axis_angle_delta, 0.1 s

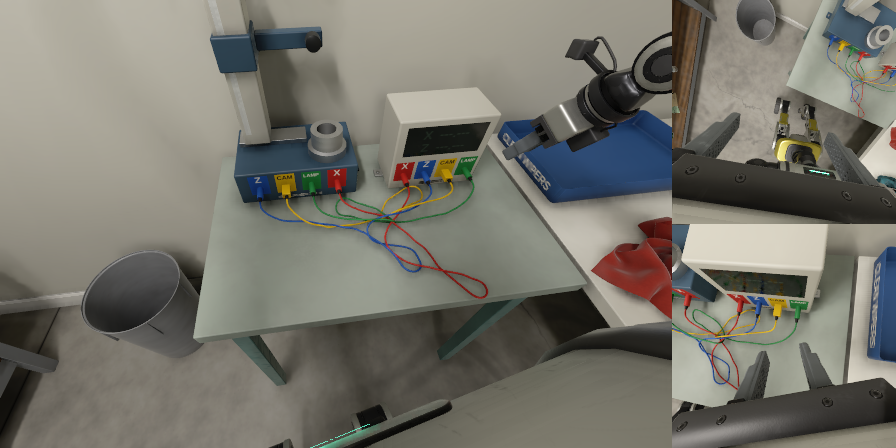R 410 -469 199, 46 9 -88, 18 -98 0, 40. L 357 189 607, 0 0 -100, 0 -100 0, 110. Base. Head -18 52. Camera 112 -23 518, 59 -19 -79, -31 -95 0

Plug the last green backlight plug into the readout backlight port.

done
